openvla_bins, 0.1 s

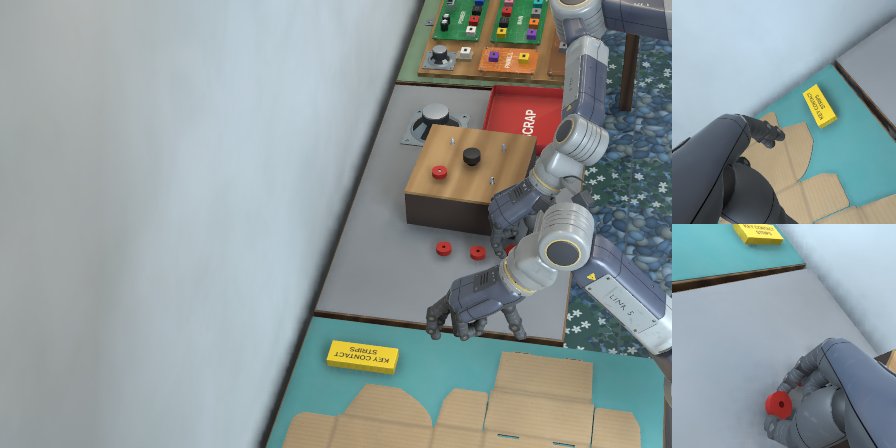R 307 45 1783, 10 73 68, -98 18 -4, 11, tips 16 29 124, 16 65 125, 6 45 63, -10 43 56, -22 42 51. L 203 152 1475, 10 73 67, 98 4 -19, 96, tips 15 12 123, 23 -106 124, 6 -106 125, -10 -40 66, -21 -39 60. Base. Camera 1288, -10 -73 -67

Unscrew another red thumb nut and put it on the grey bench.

128 130 130 128 128 128 0 128 128 128 128 128 128 128 128 128 128 128 128 128 128 128 128 128 128 128 128 128 255 128 128 128 128 128 128 128 128 128 128 128 128 128 128 128 128 128 128
